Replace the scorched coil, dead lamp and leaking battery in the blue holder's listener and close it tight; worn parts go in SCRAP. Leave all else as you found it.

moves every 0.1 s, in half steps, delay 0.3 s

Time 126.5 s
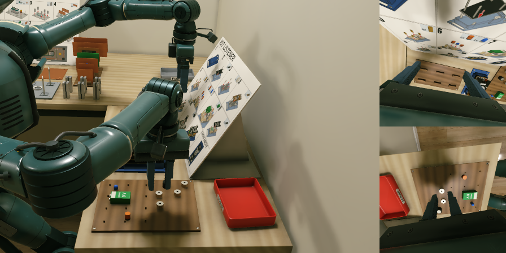C528 R493634427500600500402500481025e463582360 L503615532500600500510500400100e438570567

R498512492500504502500 L450506407e515486478
L450504405e519482472
L450504407e523484467
L450504407500502502500e527484461
L450504407e529484455
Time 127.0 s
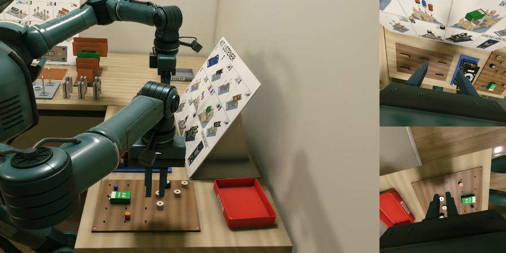C528 R492634421499600500400499492016e459581353 L491616508500600501510500400070e440568564

L452508409e529486453
L454516413e527490451
L464526433
L477540459
L490538484
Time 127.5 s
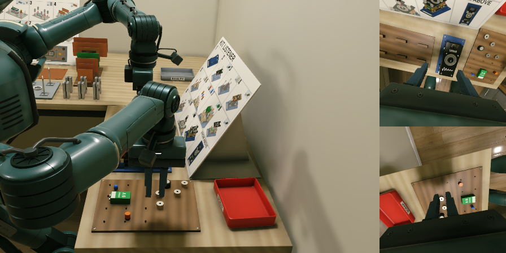C528 R492634421499600500400499492016e459581353 L478618484500600501509501400070e447564553

L498522496
hold
hold
hold
L506526506
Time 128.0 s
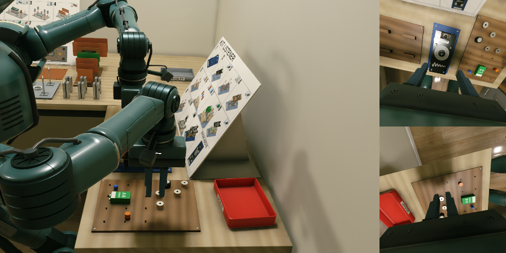C528 R492634421499600500400499492016e459581353 L474625476500600501509501400070e451565547

L514552512
L516560512
L514552510
L508542506
L502532502e502506502
L500516500
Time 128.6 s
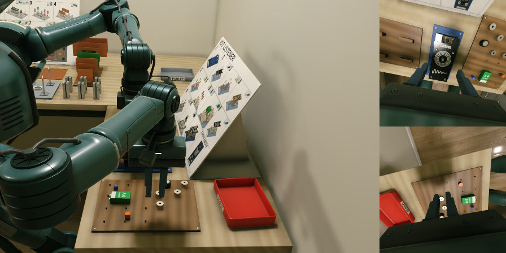C528 R492634421499600500400499492016e459581353 L476633478499600501509501400070e452570548

hold
L500500500
hold
L500500500500500500483
hold
hold
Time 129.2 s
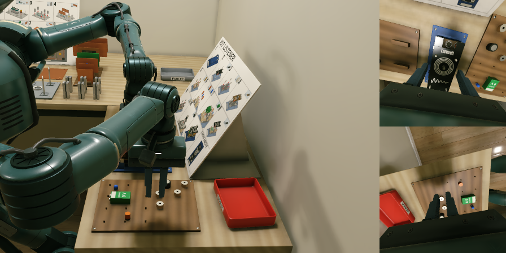C528 R492634421499600500400499492016e459581353 L477640478500600501509501400070e453572548

hold
L500498500
L500486500500500500494
L500472500
L500454506
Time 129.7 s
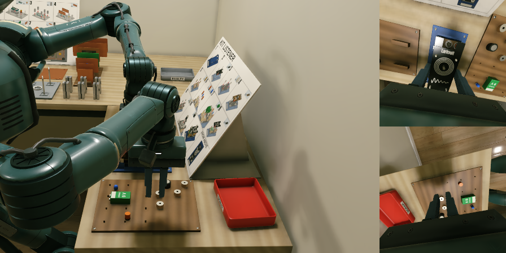C528 R492634421499600500400499492016e459581353 L477640478500600501509501400057e453572548

L498444516
L489452546
L482468578
L479484600
L479492606e430508582
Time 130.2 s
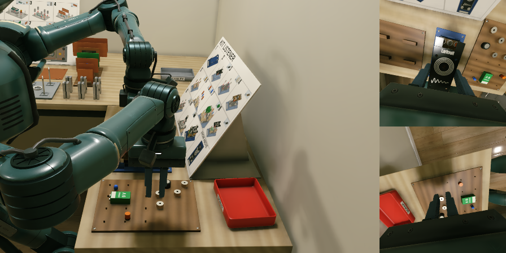C528 R492634421499600500400499492016e459581353 L476630481500600500509500400057e451569550

L477496607
L477496609
L477496609
L477496605
L482496590
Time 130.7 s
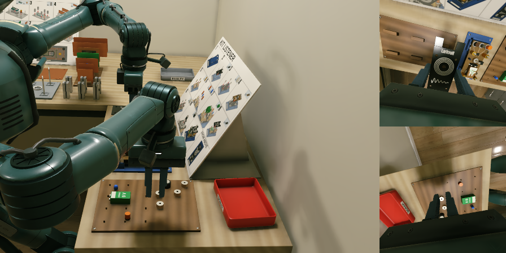C528 R492634421499600501400499492016e459581353 L470626508500600500509500400057e435570570

L486496568
R500500500 L493498538
hold
hold
hold
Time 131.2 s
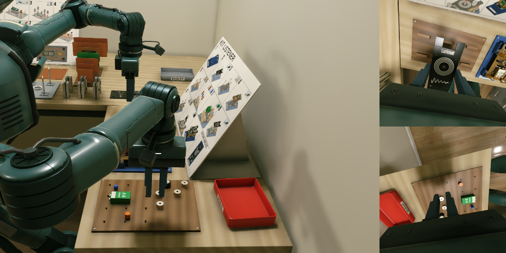C528 R492634421499600500400499492016e459581353 L466626530500600500509500400057e415578584

R500484510
R499472524
R499476550
R498490576
R500500592
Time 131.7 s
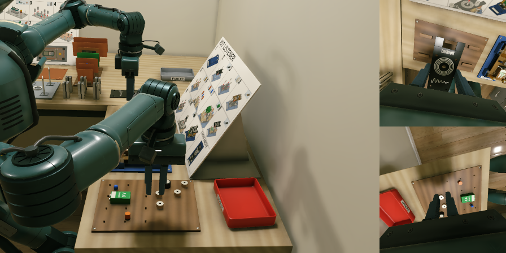C528 R491633422499600501400499492016e459580354 L465625531499600501509501400057e414578584

R499502598
R497500600
R497500600
R497500600
R497500600
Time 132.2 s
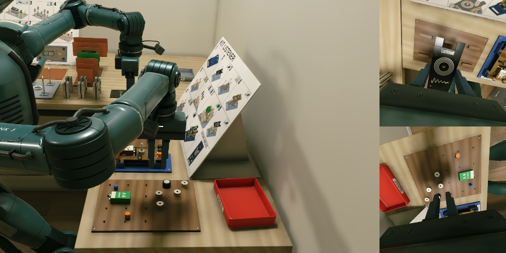C528 R491630444499600500400499492016e468578370 L465626531499600501509501400057e414578584

R497500598
R500502596
R500506588
R498514574
R499530544
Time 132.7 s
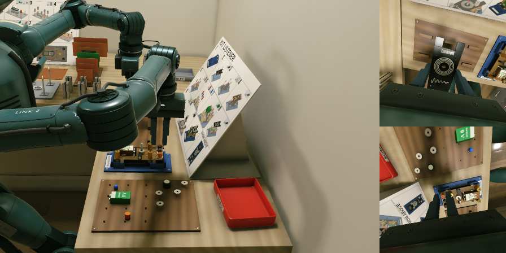C528 R491630470499600500400499492016e473577395 L465626531499600501509501400057e414578584

R500540518
R502530504
hold
hold
hold
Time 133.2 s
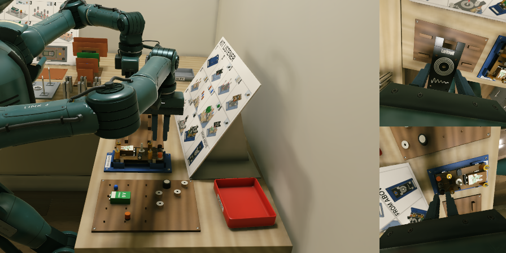C528 R491637483499600500400499492016e473581411 L465626531499600501509501400057e414578584

R500514500
R500528500
R500530500
R500520498
R500510500
R500504500
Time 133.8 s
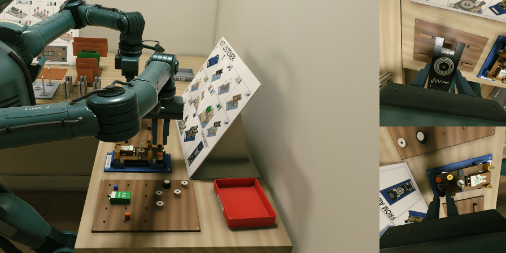C528 R491640484499600500400499492016e473583411 L465626531499600501509501400057e414578584

Re500492504
R500500500500500500484
hold
hold
hold
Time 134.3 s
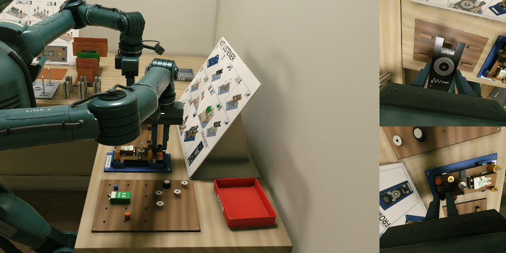C528 R491643484499600500400499492016e473584411 L465626531499600501509501400057e414578584

hold
R500496500
R500492500
R500490500
hold
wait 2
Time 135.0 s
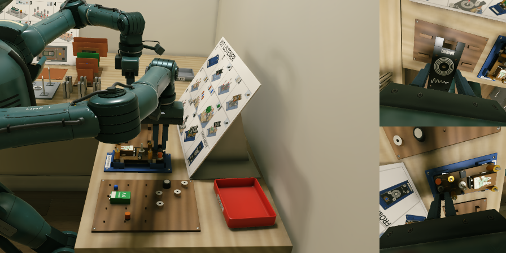C528 R491642484499600500400499492011e473583411 L465626531499600501509501400057e414578584

R500480500
R500458498500498500500
R502446490500486500500
R507450478498472500500
R517468452500464500500
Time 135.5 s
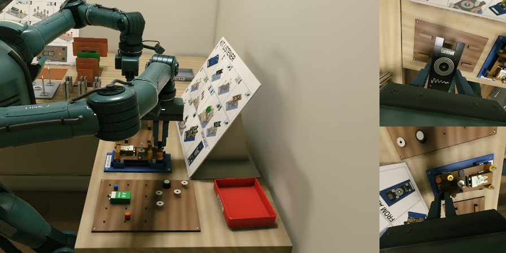C528 R491638484500600500400500492011e473582411 L465626531499600501509501400057e414578584

R526486425500458500500
R530498407500454500500
R533500403500454500500
R538500405500454500500
R546500407498452500500
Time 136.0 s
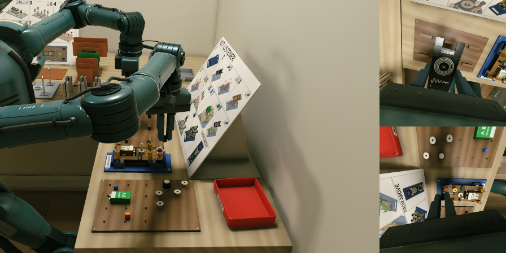C528 R495630471500600500407500463011e473577402 L465626531499600500509501400057e414578584

R554500413498450500500
R564500420500450500500
R574500428500450500500
R582502436500450500500
R585500444498452498500
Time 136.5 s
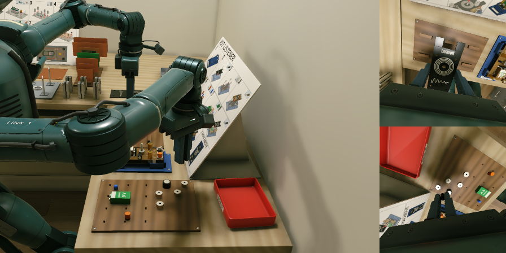C528 R505630449500600500429500430011e472580382 L465626531499600500509501400057e414578584

R587502448498452498500
R581514454500450498500
R569530462500450498500
R545544475498458498500
R520548491498468498500
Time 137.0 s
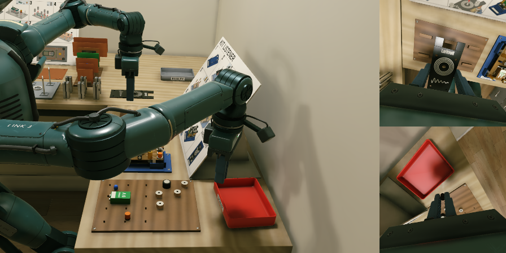C528 R529630431499600500470500404011e472582382 L465625531500600501509501400057e414578584

R506532500500482498500
R502512500
hold
hold
hold
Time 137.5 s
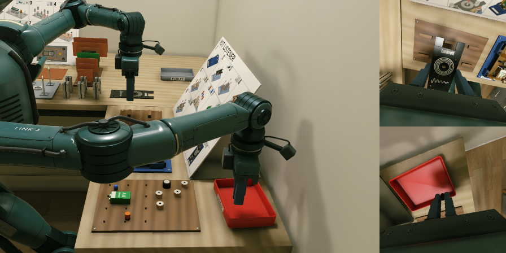C528 R537639426500600500499500400011e474587387 L465626531499600501509501400057e414578584

hold
R498510502
R496522502
R498534502
R500540500
R500538500
R500528500
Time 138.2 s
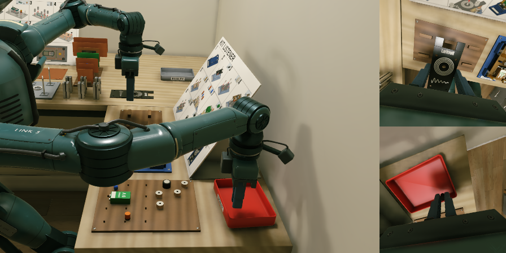C528 R537643426500600500499500400011e473588386 L465626531499600501509501400057e414578584

R500514500
hold
hold
R500502500500498500510
R500502500500498500509
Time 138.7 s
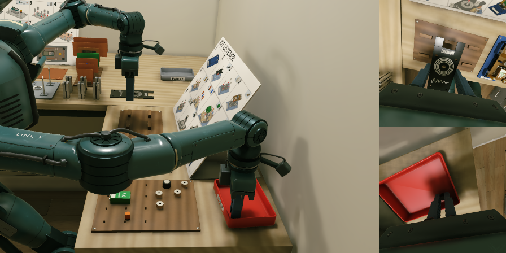C528 R537649426500600500499500400011e474592386 L465625531499600501509501400057e414578584

hold
hold
R500486500500504500500
R500464500500508500500
R490448500500518500500
R476446497500534500500
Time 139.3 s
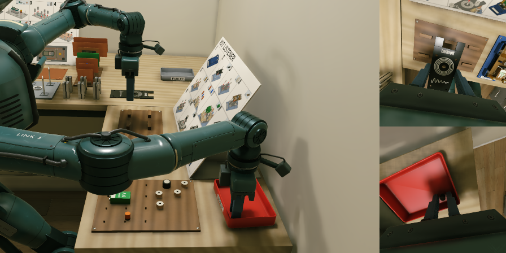C528 R537650426500600500500500400020e474592386 L465626531499600501509501400057e414578584

R452458495500546502505
R424478492500550502500
R406494490500552500500
R398500487500554500500e468494419
R396500489502554502500e468488431
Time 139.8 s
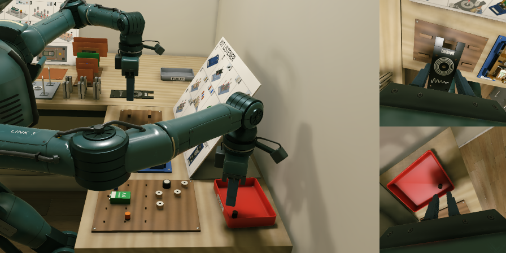C528 R531639426500600500476500403022e472586380 L465626531499600500509501400057e414578584

R396502489502554502500e468492439 L500500500500500498500e496496500
R396502487500554502500
R396500489500554502500
R400502489500552502500
R402504489500552502500
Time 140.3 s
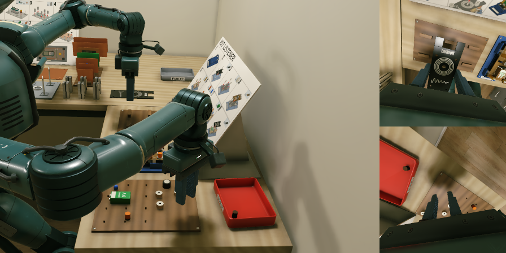C528 R508638423501600500437500422025e464584360 L465626531500600500509501400057e413578584

R422512492502546502500
R452526497502538502500
R478530499500526502500
R492518500500512502500
hold
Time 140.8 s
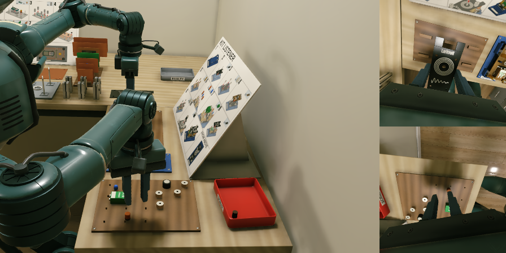C528 R480639420501600500407501464025e456585349 L465626531500600500509500400057e413577584

hold
hold
R500516500
R500530500
R498530500
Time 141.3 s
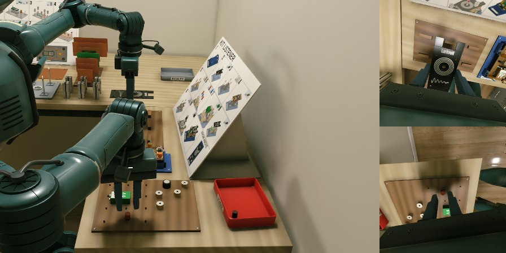C528 R477643420500600500403500475025e456586348 L465626531500600500509500400057e413577584

R500520500
R500510500
R500504500
hold
hold
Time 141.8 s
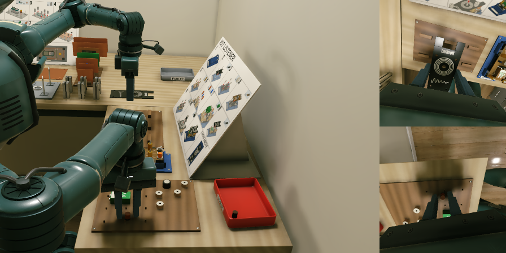C528 R477648420500600500403500475025e456589348 L465626531500600500509500400057e413577584

R500500500500500500475
hold
hold
hold
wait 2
R500486500
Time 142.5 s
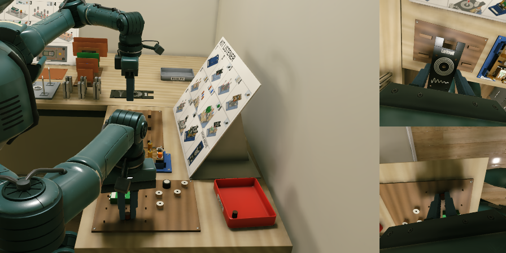C528 R477649420500600500403500475011e456589348 L465626531500600500509500400057e413577584

R500458500500502500500e500476504
R502432510500504500500e504464508
R505416526500506500500e513458522
R511426550500506500500
R516452576498506500500
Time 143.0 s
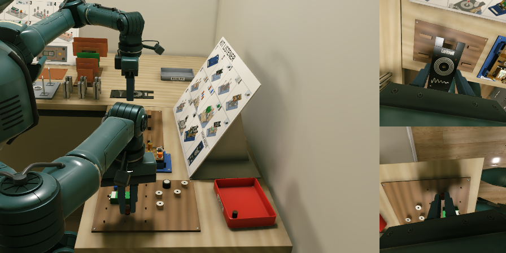C528 R477643420500600500403500476011e456587348 L465625531500600500509500400057e413577584

R520478595498506502500
R521494603500506500500
R521500603502506498500
R521500603502506498500
R521500603502506500500e524492597
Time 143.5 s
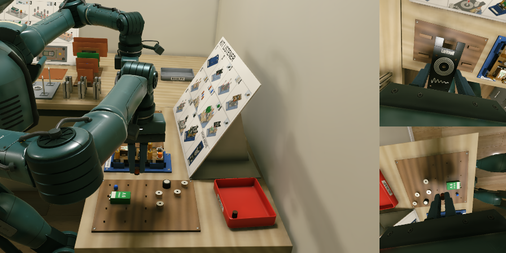C528 R480630435499600499402499481011e465579363 L465626531500600501509501400057e413577584

R521502603502506500500
R523502603500506498500
R523502603500506498500
R520508589502506500500
R514522566502504500500
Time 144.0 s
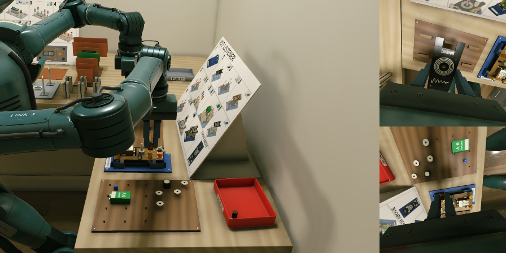C528 R487629465499600500401499487011e473577389 L465626531500600501509501400057e413577584

R511540540502504498500
R506552518500504498500
R502544504
R500522498
hold
